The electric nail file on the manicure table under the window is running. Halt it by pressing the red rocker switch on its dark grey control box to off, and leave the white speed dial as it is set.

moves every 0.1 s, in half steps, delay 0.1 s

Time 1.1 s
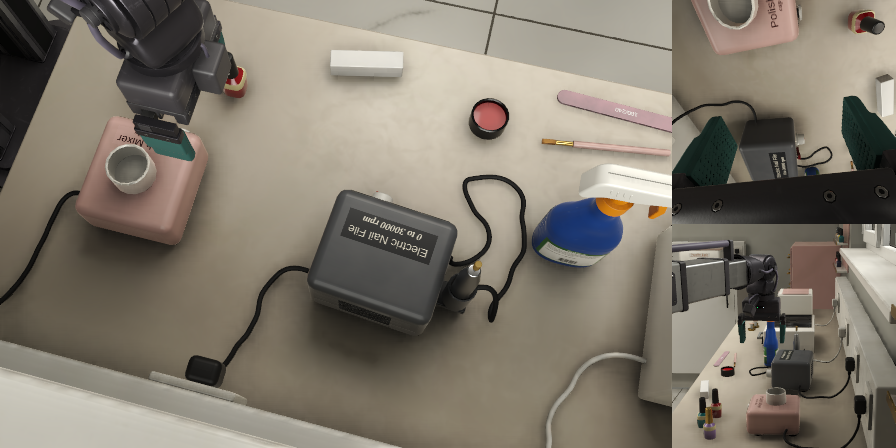C572 R461653331500600500525500597094e442604347

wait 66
R520500493492500502500
R545498487483502506500
R570496479472502509500
R582492474466502510500
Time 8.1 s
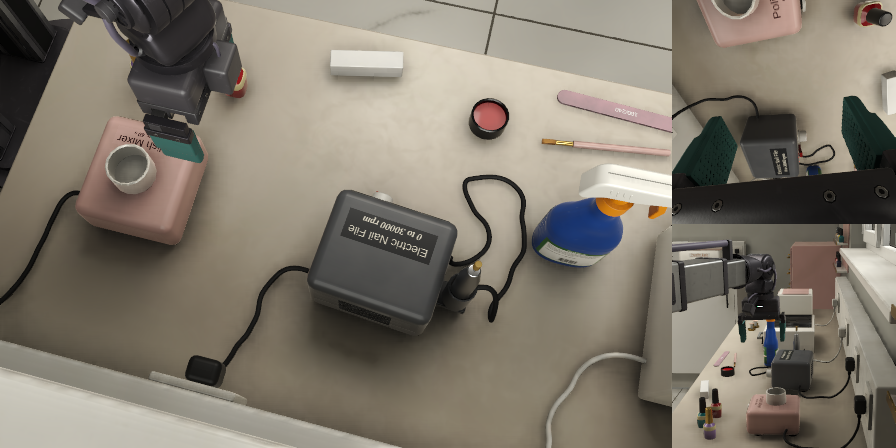C572 R465653330498600495525506597094e446604348

R588488473463502511500
R592482473463504511500
R591478475463504511500
R590474477462502510500
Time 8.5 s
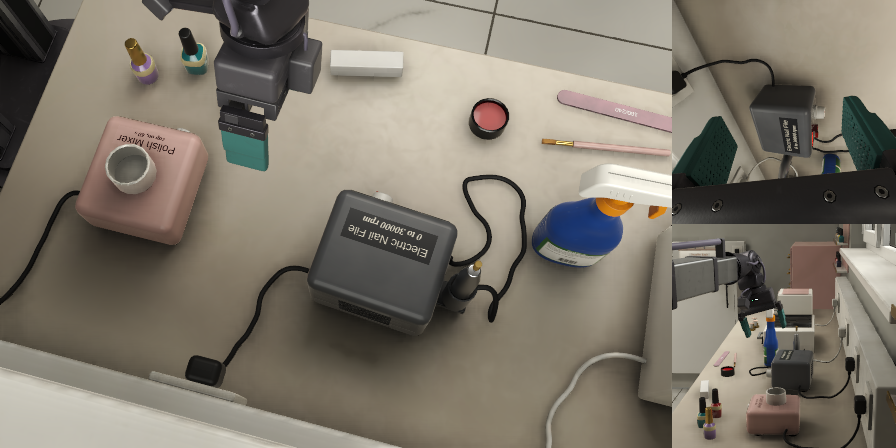C572 R482650325491595471526530592094e465604352

R591472479461502512500
R593468480461502512500
R593464483462502513500
R592458485463502511500
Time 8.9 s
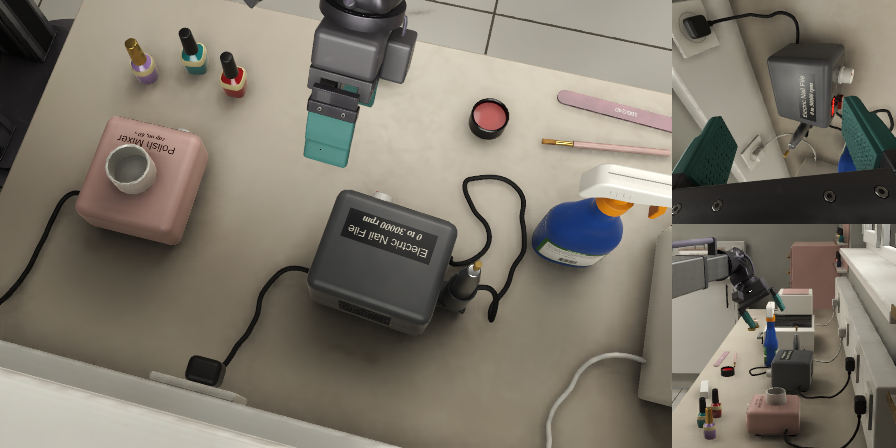C572 R500645320483584448524554580094e486604357

R593454488462502510500
R591454491463502511500
R577460495469502510500
R560466496474502508500
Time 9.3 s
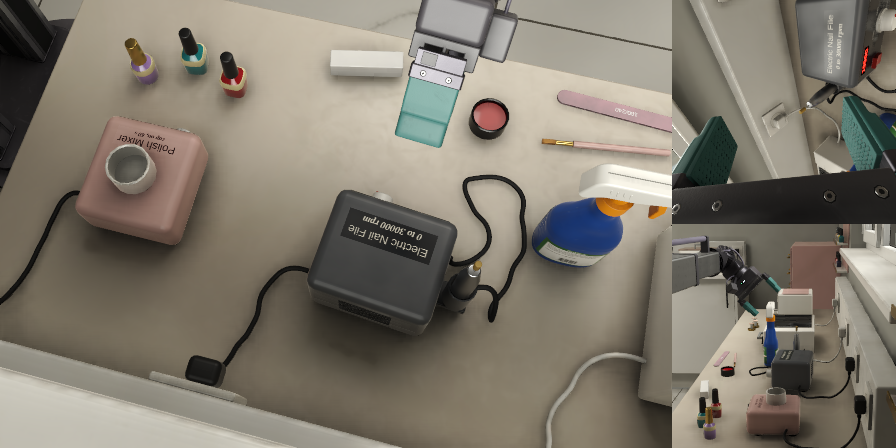C572 R518636318476567430521574564094e507604362

R535478500484502504500
hold
hold
R498500499
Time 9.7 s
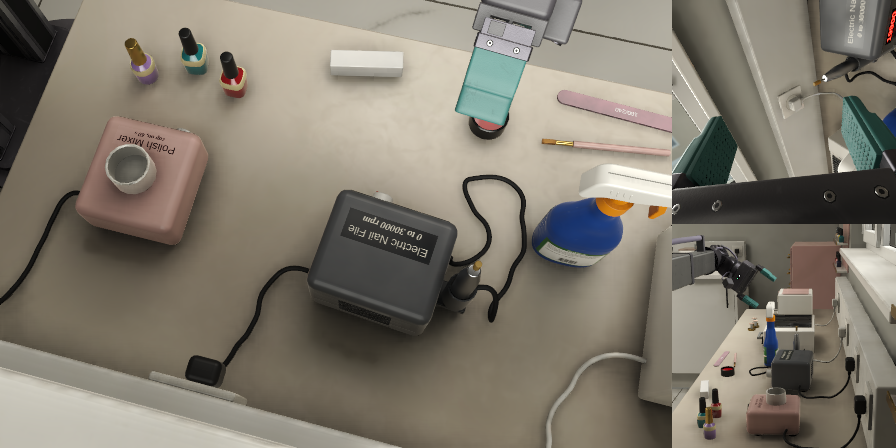C572 R527632318473557422519582554094e516604365

hold
hold
hold
hold
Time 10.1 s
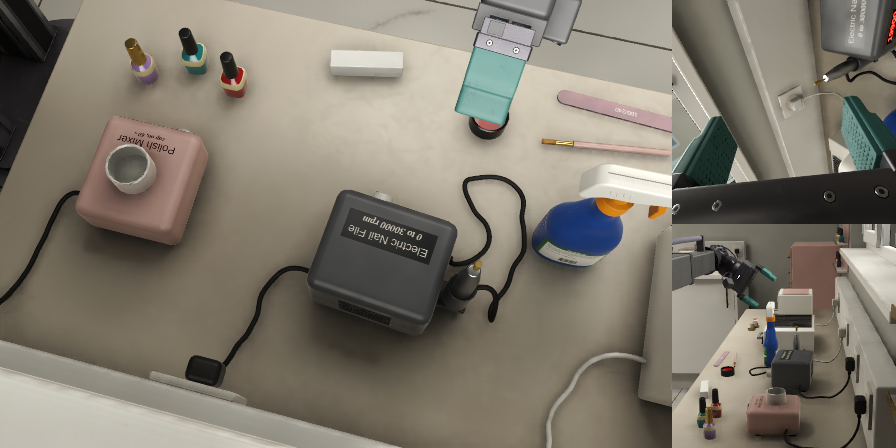C572 R527632318473557422519582554094e516604365

R500506500
R500514500e500514500
R500526500e500526500
R500538500e500538500
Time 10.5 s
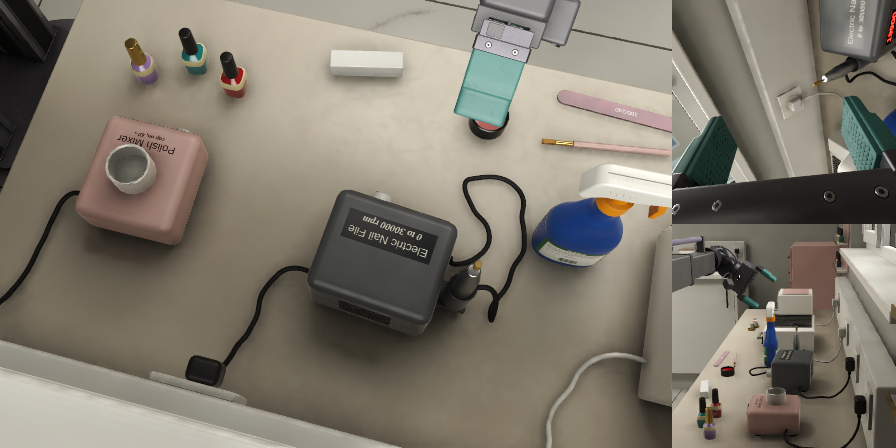C572 R527633318473557422519582554094e516605365

R500550500e499546497
R500560500e499550497
R500562500e498550496
R500560500e499548497
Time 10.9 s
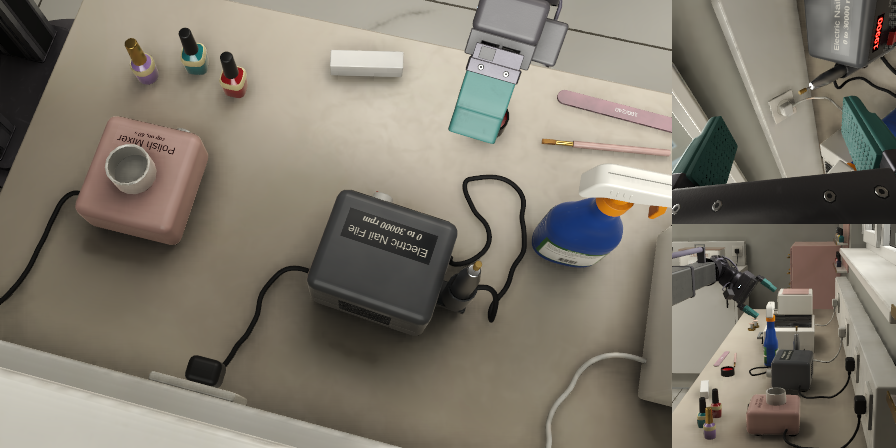C572 R527641318473558423519582555094e516613364

R500556500e501548498
R500558500e499548497
R500556500e500548500
R500556500e500548500
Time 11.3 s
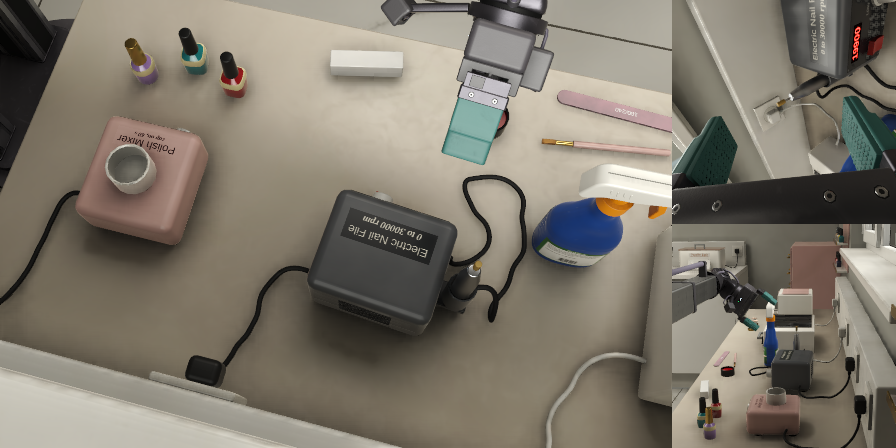C572 R527653318474559423519581555094e516626364

R500556500e500548500
R500556500e500548500
R500556500e500548500
R500556500e500548500
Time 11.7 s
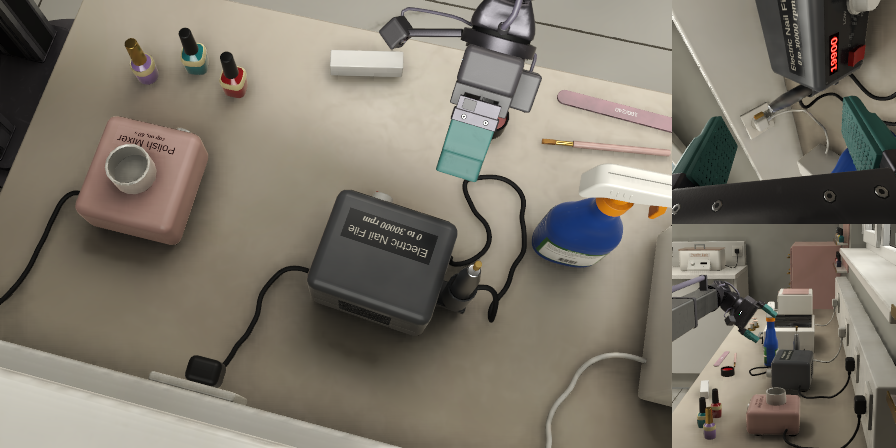C572 R527662318474559423519581555094e516633364

R500556500e500548500
R500556500e500548500
R500556500e500548500
R500550500e502548501
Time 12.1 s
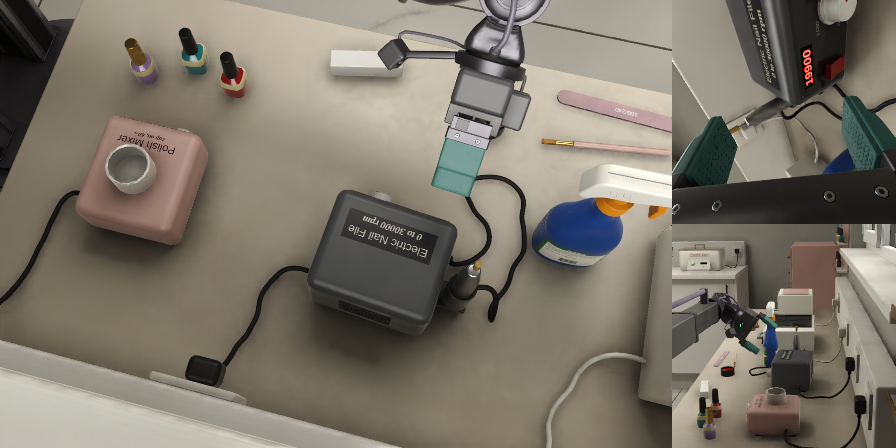C572 R527672318474559423519581555094e516643364

R500540500e502546504
R500526500e501530503
hold
hold
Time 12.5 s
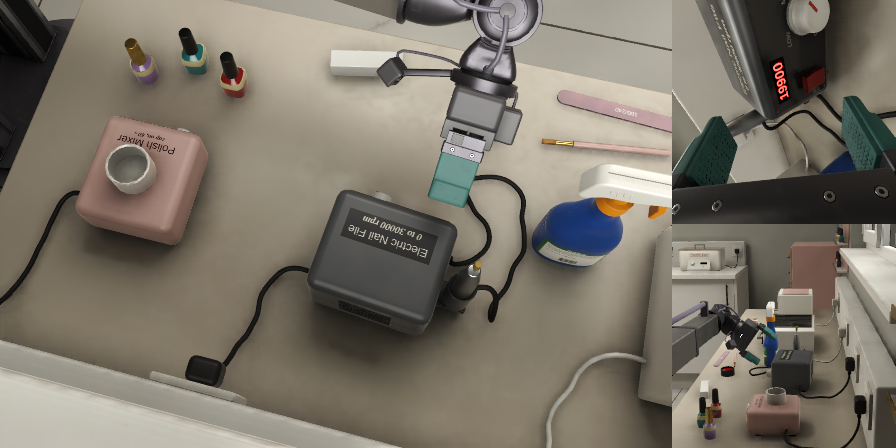C572 R527680318473557422519582554094e516652365

hold
hold
hold
R486512480508500498500
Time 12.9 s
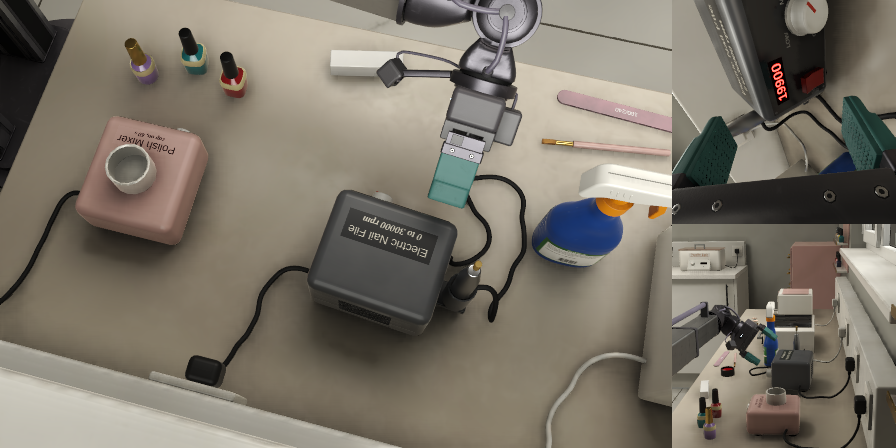C572 R527680318473557422519582554094e516652365

R472524460516502496500
R469528450520502493500
R477526456518502492500
R487520467515500495500
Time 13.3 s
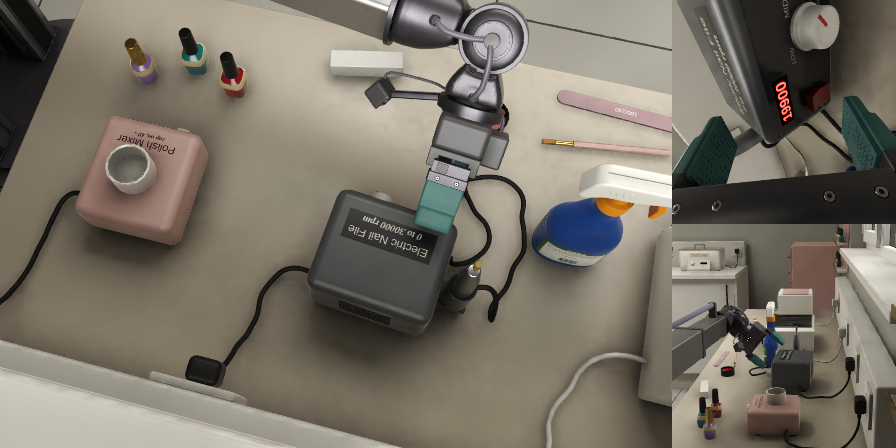C572 R523683312474564428521577560094e512652357

R493514477511500497500
R497508489
R498502496501500498500
hold
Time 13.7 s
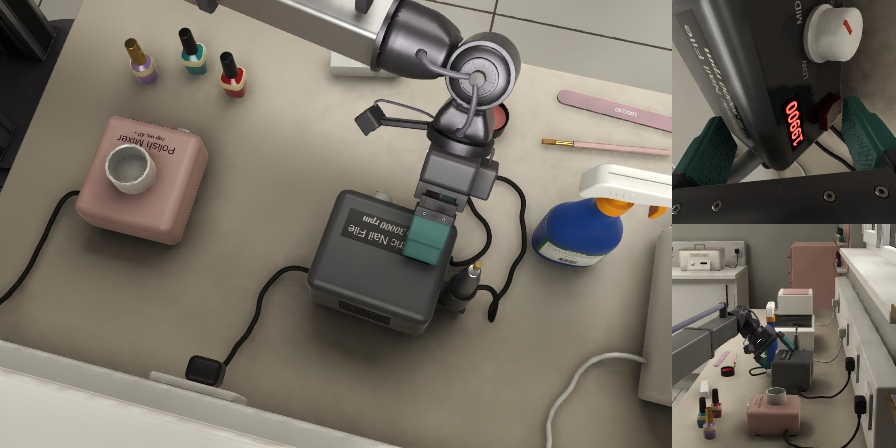C572 R521686307476570433523571566094e510652350

R499500502500500500473
hold
hold
hold
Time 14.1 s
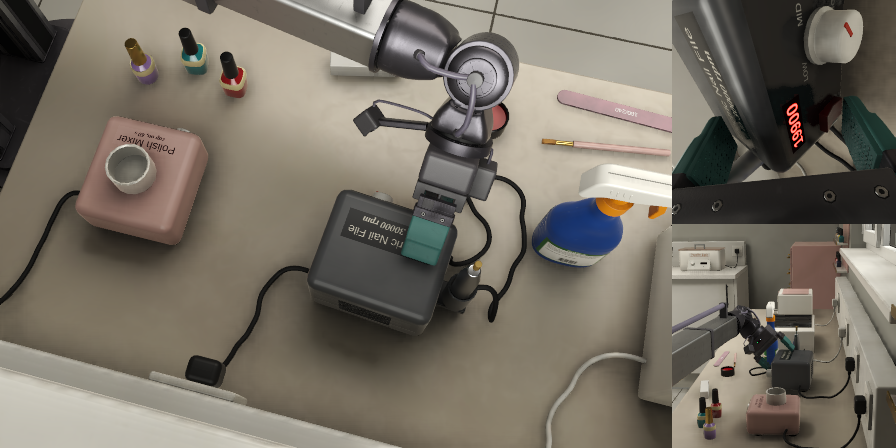C572 R521686307476570433523571566094e510652350

hold
hold
hold
hold
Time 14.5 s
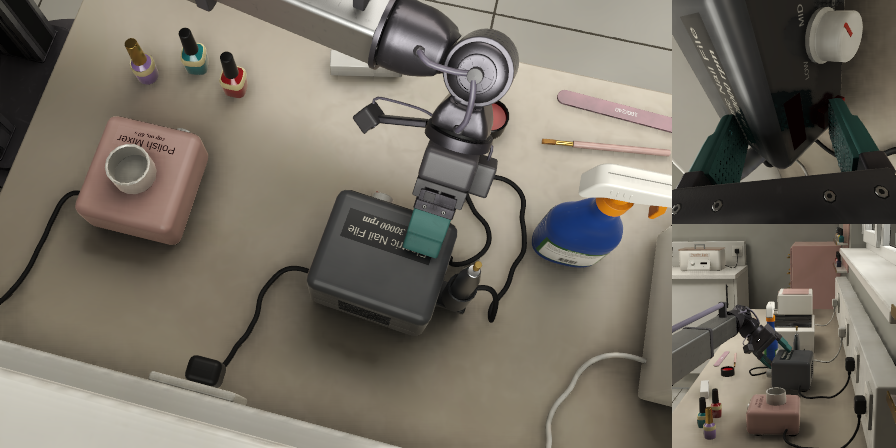C572 R520685307476569432523572565070e510652351

hold
hold
hold
R501508494504500498507
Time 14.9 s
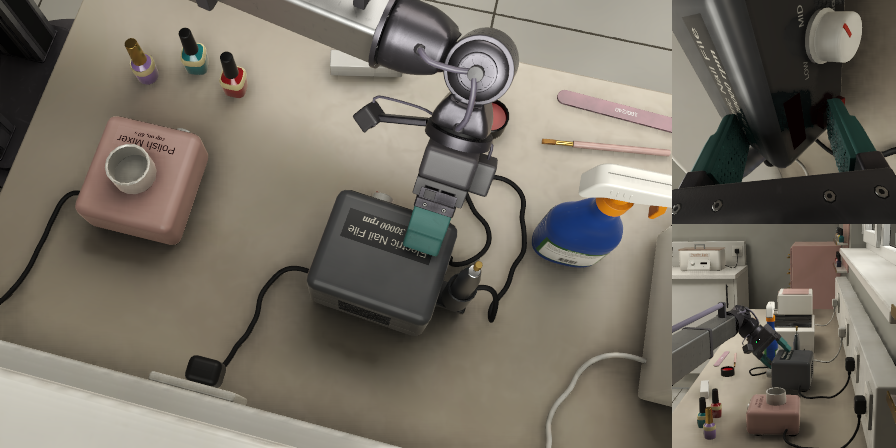C572 R520685307476569432523572565070e510652351

R500508496503500499524
R502508497
R503502502500500500500
R507488520492500502500
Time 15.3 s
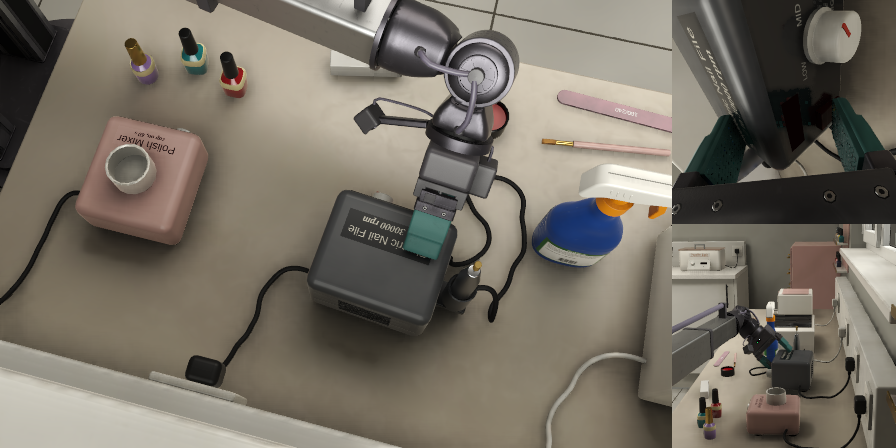C572 R521686307476569432523572566082e510652351

R514480539485500505500
R522468557477500507500
R525460568472500512500
R527454576470500512500
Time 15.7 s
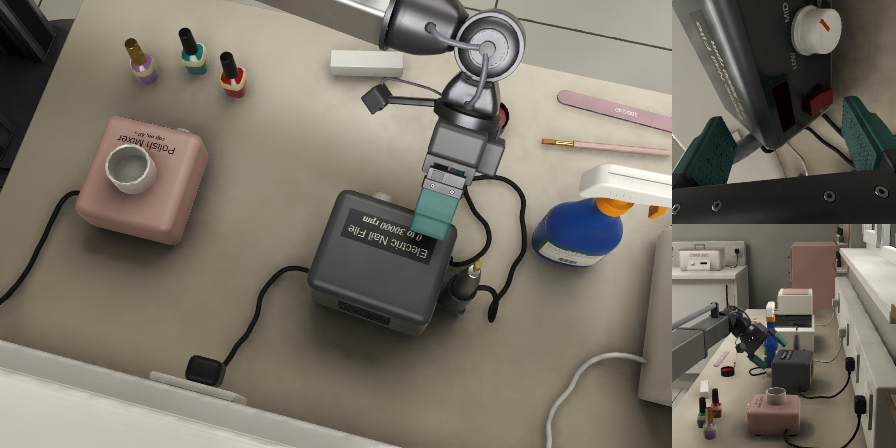C572 R523683313474563426521578559094e513652359

R527460569473500510500
R516474544483500506500
hold
hold
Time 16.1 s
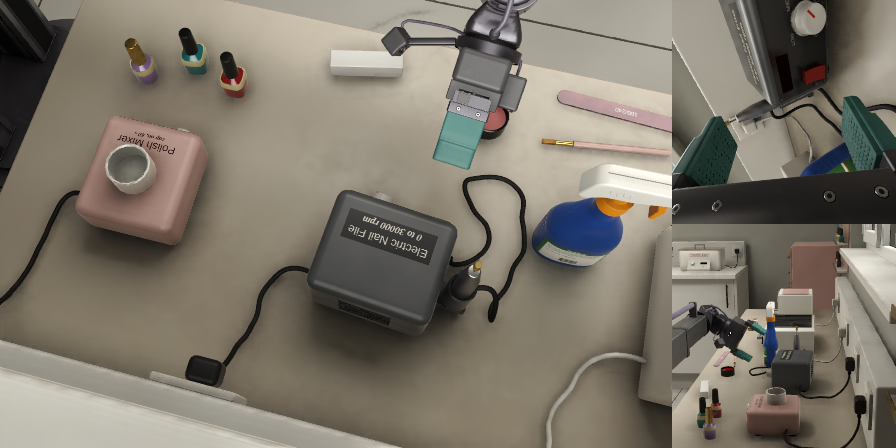C572 R528675326471547417516588545094e518652374

hold
hold
hold
R500500500
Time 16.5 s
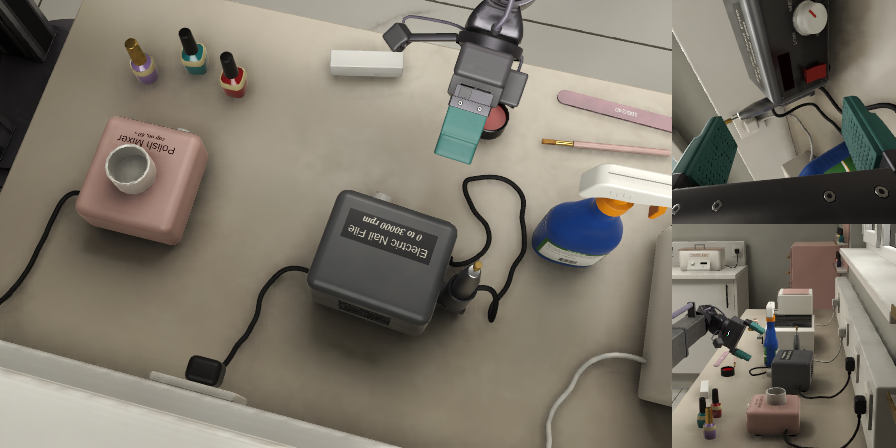C572 R528675326470547417515588544094e518652374

hold
hold
hold
hold
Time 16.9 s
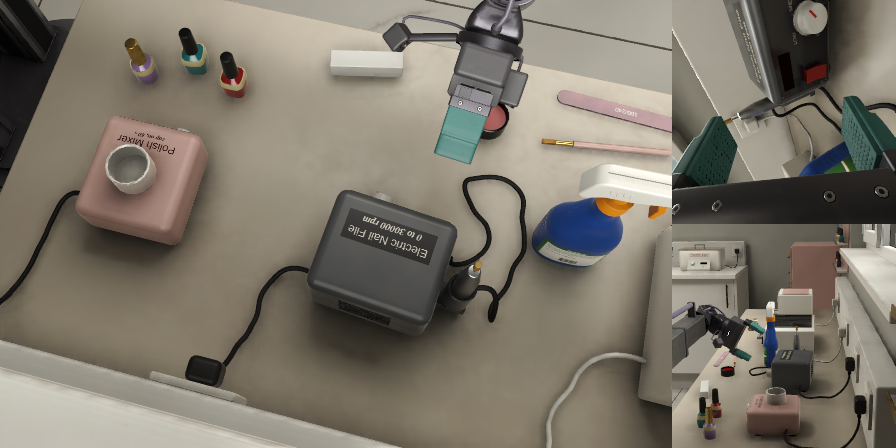C572 R528675326470547417515588544094e518652374

hold
hold
hold
hold
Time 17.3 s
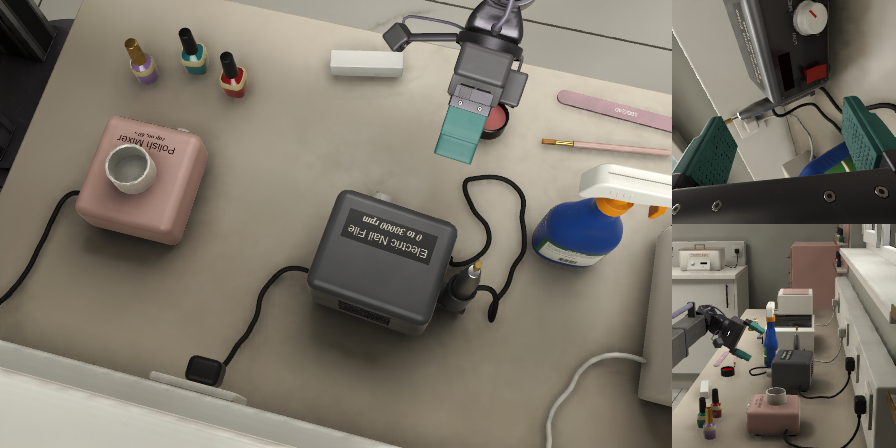C572 R528675326470547417515588544094e518652374

hold
hold
hold
hold
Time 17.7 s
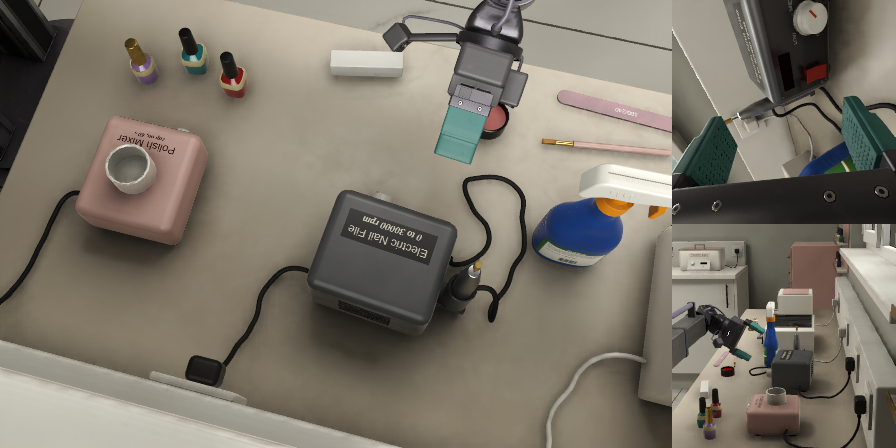C572 R528675326470547417515588544094e518652374

hold
hold
hold
hold
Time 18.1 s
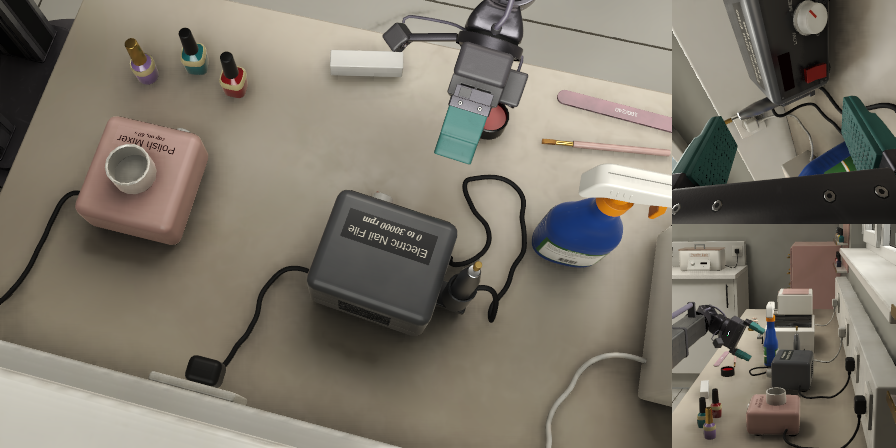C572 R528675326470547417515588544094e518652374

hold
hold
hold
hold
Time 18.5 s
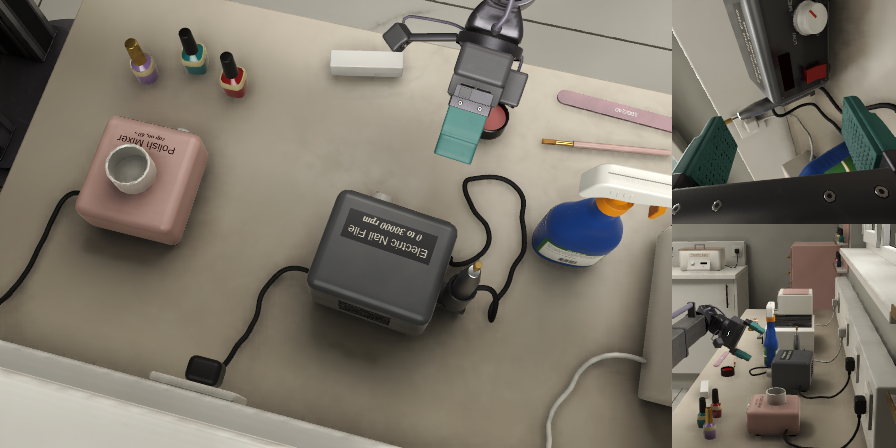C572 R528675326470547417515588544094e518652374

hold
hold
hold
hold
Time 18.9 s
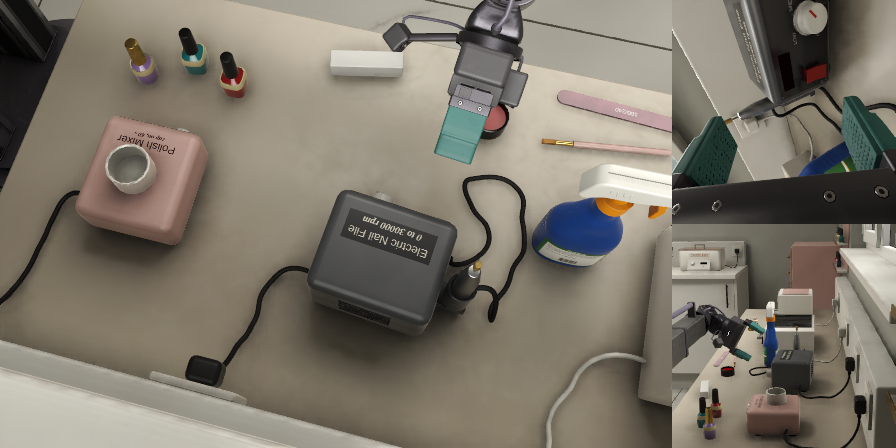C572 R528675326470547417515588544094e518652374

done
